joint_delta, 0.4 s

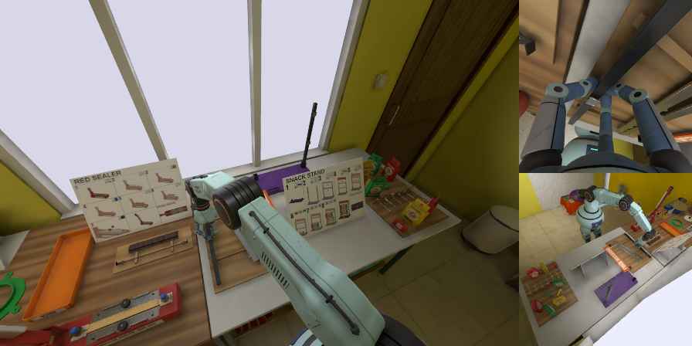R joints -19 71 51 4 70 107, 554 224 809, -29 -1 -96, 1 -100 0, 10, tips 0 -21 146, 4 6 146, -9 6 144. Torso joints 318. Base. Camera 47 180 1578, 70 -26 -66, -35 -94 0

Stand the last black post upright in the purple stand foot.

R500495504500501500490t500511495i493488493m505494496
